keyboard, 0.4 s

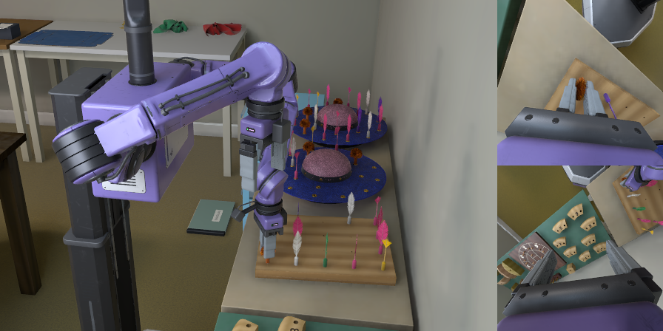R 31 526 1002, 0 100 0, 54 0 84, 94. L 52 898 1278, 0 100 0, -30 0 95, 19. Base. Camera 965, 0 45 89, 100 0 0

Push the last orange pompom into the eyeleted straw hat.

L> d2 r62 w13 x8
